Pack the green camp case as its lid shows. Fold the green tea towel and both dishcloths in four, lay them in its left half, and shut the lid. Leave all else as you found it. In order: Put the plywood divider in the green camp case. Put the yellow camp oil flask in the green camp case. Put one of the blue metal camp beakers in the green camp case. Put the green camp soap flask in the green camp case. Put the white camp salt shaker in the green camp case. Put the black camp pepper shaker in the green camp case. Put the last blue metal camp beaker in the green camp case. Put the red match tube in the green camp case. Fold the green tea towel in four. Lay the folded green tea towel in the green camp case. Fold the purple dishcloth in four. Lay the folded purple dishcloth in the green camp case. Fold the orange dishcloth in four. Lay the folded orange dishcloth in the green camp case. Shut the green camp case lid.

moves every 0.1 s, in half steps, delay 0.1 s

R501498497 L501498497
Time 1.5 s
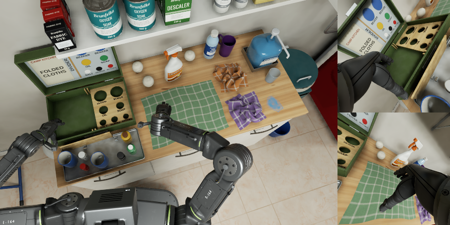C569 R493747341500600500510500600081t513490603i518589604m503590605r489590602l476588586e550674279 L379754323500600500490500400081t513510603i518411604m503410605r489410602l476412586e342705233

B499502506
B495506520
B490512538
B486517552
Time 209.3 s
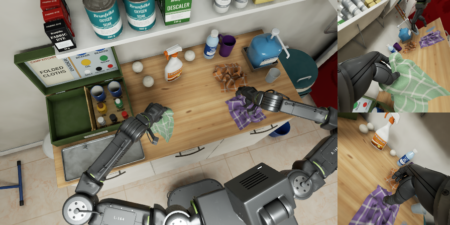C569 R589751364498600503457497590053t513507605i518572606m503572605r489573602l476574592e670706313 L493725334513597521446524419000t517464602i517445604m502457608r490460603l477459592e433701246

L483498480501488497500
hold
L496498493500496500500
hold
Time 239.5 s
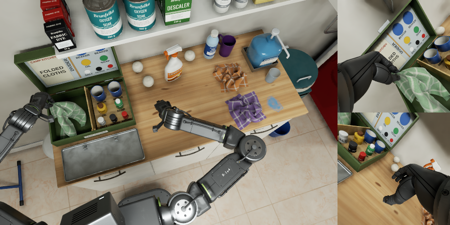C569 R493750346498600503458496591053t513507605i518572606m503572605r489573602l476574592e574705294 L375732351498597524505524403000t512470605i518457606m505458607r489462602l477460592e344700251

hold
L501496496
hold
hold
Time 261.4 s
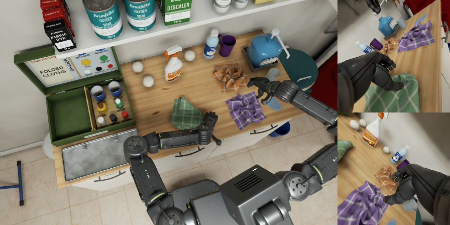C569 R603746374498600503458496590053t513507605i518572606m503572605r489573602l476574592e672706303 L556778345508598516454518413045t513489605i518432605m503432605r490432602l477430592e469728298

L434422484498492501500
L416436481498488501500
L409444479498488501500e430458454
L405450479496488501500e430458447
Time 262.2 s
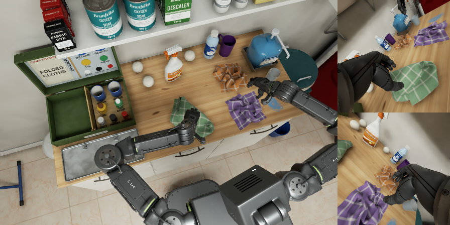C569 R603746374498600503458496590053t513507605i518572606m503572605r489573602l476574592e672706303 L530755339506599514464515408045t513489605i518432605m503432605r490432602l477430592e448711284

L400458482498486501500
L396468486498484501500
L395472488498482501500
L394476493496480501500
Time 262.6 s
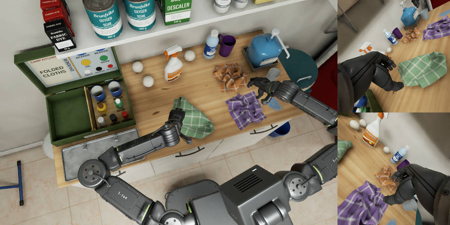C569 R603746374498600503458496590053t513507605i518572606m503572605r489573602l476574592e672706303 L513748336504599513472514405045t513489605i518432605m503432605r490432602l477430592e438706271

L394478493496480501500
L394480493496480501500
L396480492499480503500
L403482494499482503500
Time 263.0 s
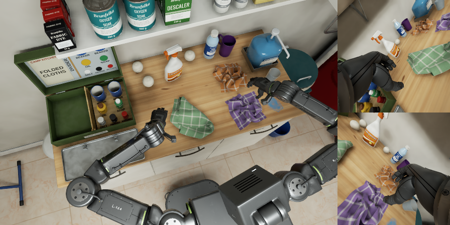C569 R603746374498600503458496590053t513507605i518572606m503572605r489573602l476574592e672706303 L494744335503599512483512402045t513489605i518432605m503432605r490432602l477430592e432705257

L416484494498484501500
L433488495498488501500e491494461
L452490495498492501500e496492474
L472494497
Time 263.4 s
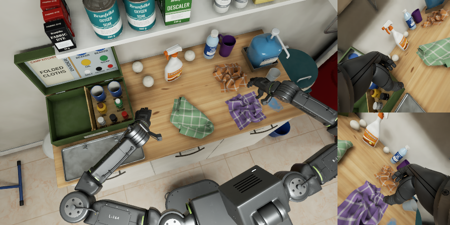C569 R602746374498600503458496590053t513507605i518572606m503572605r489573602l476574592e672706303 L479741335501599511493511401045t513489605i518432605m503432605r490432602l477430592e429705247

hold
hold
hold
hold
hold
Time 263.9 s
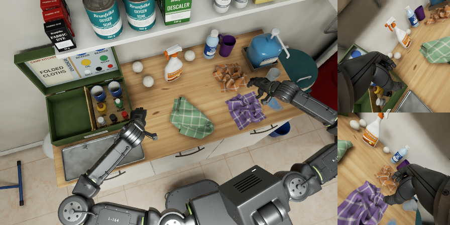C569 R602746374498600503458496590053t513507605i518572606m503572605r489573602l476574592e672706303 L475740334501599510495510401045t513489605i518432605m503432605r490432602l477430592e429704245

hold
hold
L501500497
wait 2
L515508514t500497500i500501500m500501500r500503500l500503500
L529520530498502501500t500490499i500505500m500503499
L545534553496504501500t500497500i500502500m500502500r500502500l500501500
L555542566496506501500t500493499i500503500m500503500r500501500l500501500
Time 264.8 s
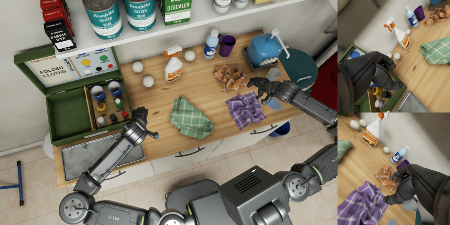C569 R602745373498600503458496590053t513507605i518572606m503572605r489573602l476574592e672706303 L477742337501599510494510401040t513486604i518434605m503433605r490434602l477432592e430704249

L562546574496506501500t500503500i500500501m500501500
L564548574498506501500i500500501
L564548574498506501500i500499500e549516598
L564548574498506501500i500500499e554512594
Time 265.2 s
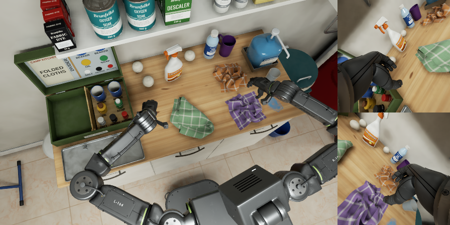C569 R602746374498600503458496590053t513507605i518572606m503572605r489573602l476574592e672706303 L487750349500600507491507401037t513484604i518435606m503436605r490435602l477433592e435706265

L564548574498506501500e558518588
L564550574498506501500e564522584
L562552572496506501500
L559556571
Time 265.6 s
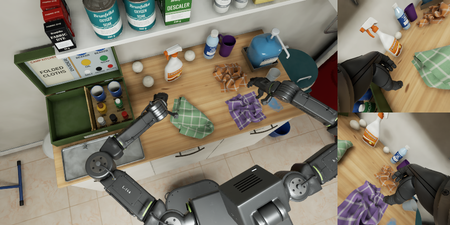C569 R603746374498600503458496590053t513507605i518572606m503572605r489573602l476574592e672706303 L498759363500600504487504401038t513486604i518435605m503436605r490435602l477433592e445709281

L557562570498504501500
L553568565
L546578556500502500500
L536586547500500500500
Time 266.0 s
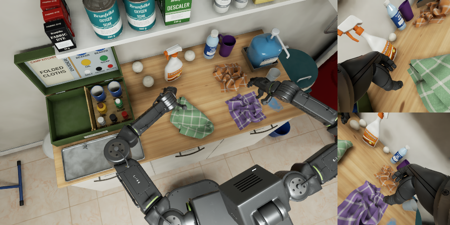C569 R603746374498600503458496590053t513507605i518572606m503572605r489573602l476574592e672706303 L509770375500600502484502401038t513486604i518435605m503436605r490435602l477433592e458715293

L522586529
L510580511e536540513
L500560500
L497538499502500499500
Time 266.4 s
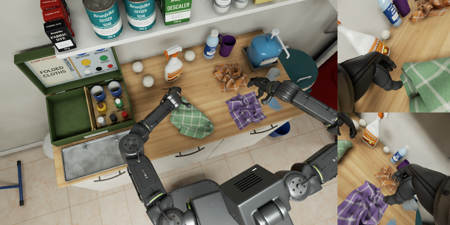C569 R603746374498600503458496591053t513507605i518572606m503572605r489573602l476574592e672706303 L514785382500600501484501401038t513486604i518435605m503436605r490435602l477433592e467723298

L497522497
L499516496
L499512496
L499508498
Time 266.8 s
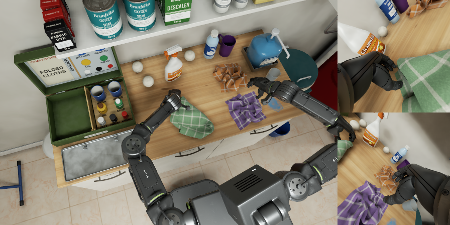C569 R603746374498600503458496590053t513507605i518572606m503572605r489573602l476574592e672706303 L514790382500600501484501401038t513486604i518435605m503436605r490435602l477433592e469726298

hold
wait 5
L497498497
hold
hold
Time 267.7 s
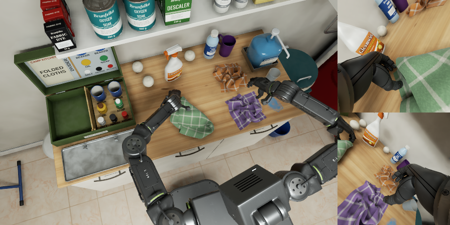C569 R603746374498600503458496590053t513507605i518572606m503572605r489573602l476574592e672706303 L514792382500600501484501401038t513486604i518435605m503436605r490435602l477433592e469727298

L499498496
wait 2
L499500496
L499504496
L499506496
L499508498
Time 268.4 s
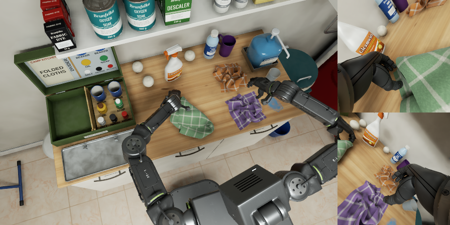C569 R603746374498600503458496590053t513507605i518572606m503572605r489573602l476574592e672706303 L514792382500600501484501401038t513486604i518435605m503436605r490435602l477433592e469727298

L499508498
L499508498
hold
hold
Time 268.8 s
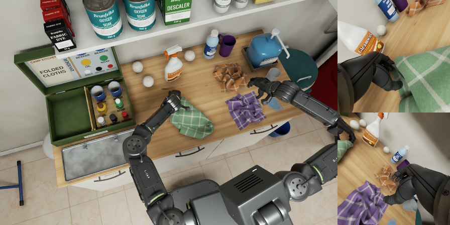C569 R603745373498600503458496590053t513507605i518572606m503572605r489573602l476574592e672706303 L514793382500600501484501401038t512486604i518435605m503436605r490435602l477433592e469727298

Lt500499501
hold
Lt501499501
hold
L497508497
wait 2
Lt500495500i500504500m500505500r500505500l500504500
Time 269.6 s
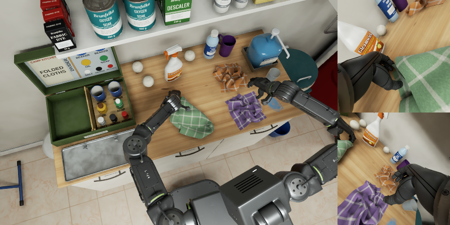C569 R603746373498600503458496590053t513507605i518572606m503572605r489573602l476574592e672706303 L514792382500600501484501401038t513486605i518435605m503436605r490435602l477433592e470727298

L499506496
Lt500495500i500504500r500505500l500504500
Lt500494499i500504500m500505500r500505500l500504500
Li500504500r500505500l500504500
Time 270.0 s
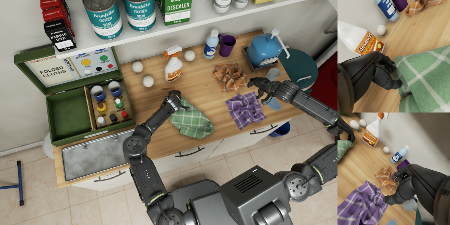C569 R603746373498600503458496590053t513507605i518572606m503572605r489573602l476574592e672706303 L514793382500600501484501401032t512484605i518440605m503440605r490440602l477437592e469727298

Lt500494500i500504500m500505500r500505500l500504500
L497506499i500504500m500505500r500505500l500505500
Li500504500m500505500r500505500l500505500
Lt501494500i500504500m500505500r500505500l500505500
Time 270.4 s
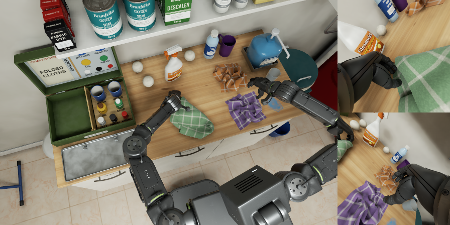C569 R603746373498600503458496590053t513507605i518572606m503572605r489573602l476574592e672706303 L514793382500600501484501401024t512481605i518444605m503447605r490447602l477443592e469727298

Lt501493499i500504500m500505500r500505500l500506500
Lt501492499i500504500m500505500r500505500l500506500
Li500504500m500505500r500505500l500506500
Lt500494500i500505500m500505500r500505500l500506500
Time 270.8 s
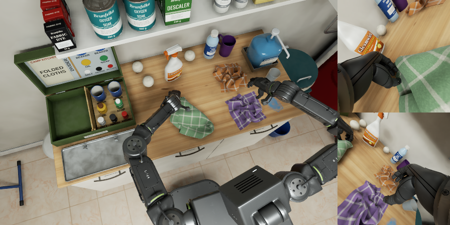C569 R603746373498600503458496590053t513507605i518572606m503572605r489573602l476574592e672706303 L513793382500600501484501401014t513477604i518449605m503453605r490453602l477450592e469727298

L499504498t500495500i500505500m500505500r500505500l500506500
L499506498t500494500i500505500m500505500r500505500l500506500
Lt500493500i500505500m500505500r500505500l501505500
Lt500493500i500505500m500504500
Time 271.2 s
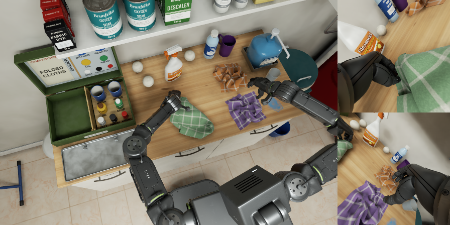C569 R603746373498600503458496590053t513507605i518572606m503572605r489573602l476574592e672706303 L514793382500600501484501401005t512474605i518454605m503459605r490459603l476457592e469727298

Lt501498500i500506499
L497506499i500506498
Lt501490498i500503499m501503499
Lt502485496i499504498m501504498
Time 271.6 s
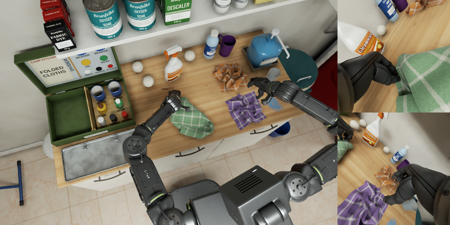C569 R603746374498600503458496590053t513507605i518572606m503572605r489573602l476574592e672706303 L514792382500600501484501401001t512473606i518459605m503461606r490462602l477460592e469727298

Lt502483495i499505498
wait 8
L497508497
hold
hold
L497506499
hold
hold
hold
hold
L499502496t502478492i499509496m500507496
L499496496t503472488i499513494m500508495
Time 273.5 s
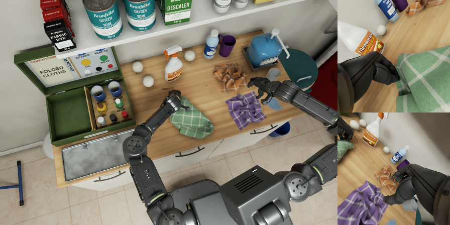C569 R603746373498600503458496590053t513507605i518572606m503572605r489573602l476574592e672706303 L514792382500600501484501401000t512471605i518458605m504460606r490462602l477460592e469727298

L497488499m501508495
L497480499t504472488
L499474496
L499472496
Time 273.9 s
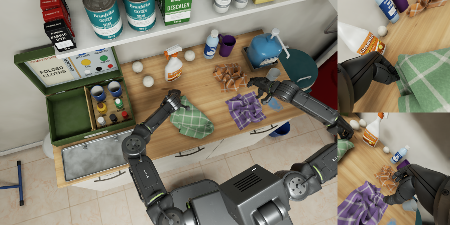C569 R603746374498600503458496590053t513507605i518572606m503572605r489573602l476574592e672706303 L513790382500600501484501401000t511470605i514458605m502460606r490462602l477460592e469727298

L499474496
L499478498
L499484498
L499488496
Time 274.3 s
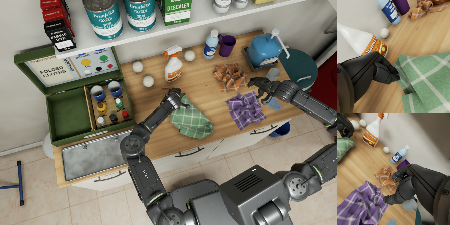C569 R603746374498600503458496590053t513507605i518572606m503572605r489573602l476574592e672706303 L514786382500600502484502401000t511469605i514458605m502460606r490462602l477460592e468725298

L499492496
hold
hold
hold
hold
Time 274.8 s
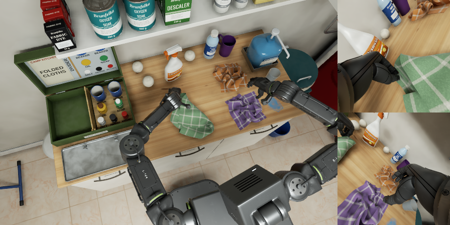C569 R603746374498600503458496590053t513507605i518572606m503572605r489573602l476574592e672706303 L514785382500600501484501401000t511469605i514458605m502460606r490462602l477460592e467724298

hold
L498482494
L497466490504498499500
L498444488506496498500
L498432486506494498500e479466494
L497426484506494498500e479460494
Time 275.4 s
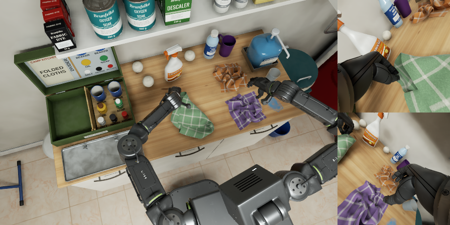C569 R603746374498600503458496590053t513507605i518572606m503572605r489573602l476574592e672706303 L513780381500600503485503401000t511469605i514458605m502460606r490462602l477460592e465722297

L497424484506494498500
L496424482508494499500
L496424482508494499500
L494424481508494499500
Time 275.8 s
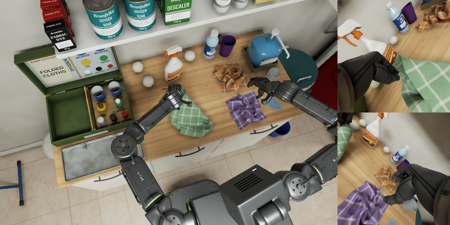C569 R603746374498600503458496590053t513507605i518572606m503572605r489573602l476574592e672706303 L513768379501600507489507401000t511469605i514458605m502460606r490462602l477460592e461715295

L493424479506494498500
L493424477506494498500
L494426475506492500500
L493428473506492500500e486462488
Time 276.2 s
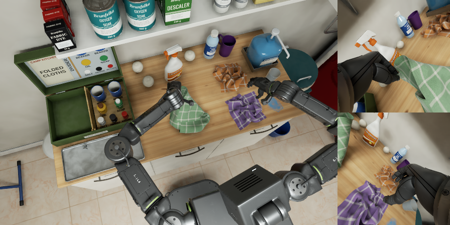C569 R603746374498600503458496590053t513507605i518572606m503572605r489573602l476574592e672706303 L512754376501599512493512401000t511469605i514458605m502460606r490462602l477460592e457710293

L493428473506492500500
L491426471506492500500i502514494
L491426471506492500500
L491426471506492500500
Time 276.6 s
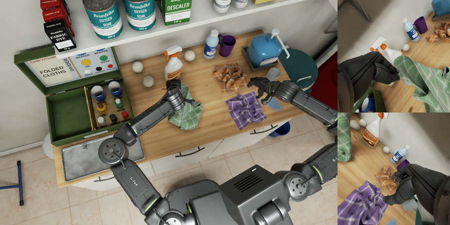C569 R603746374498600503458496590053t513507605i518572606m503572605r489573602l476574592e672706303 L511741372500599516498516401000t511469605i515458605m502460606r490462602l477460592e454704290

L491428471506492500500
L491428471506492500500m501505498e491458484
L491428471506490500500e494440481
L489428472506490500500e496422474
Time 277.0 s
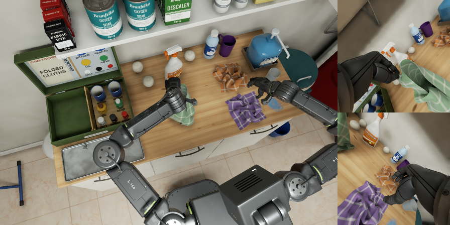C569 R603746374498600503458496590053t513507605i518572606m503572605r489573602l476574592e672706303 L510729368499598520503520402000t512466604i518457606m503465604r490462602l477460592e452698287

L487426473506492500500e497426472
L481426475506494500500e495430466
L478428478506494500500e496442468
L474430479506494500500e492458469
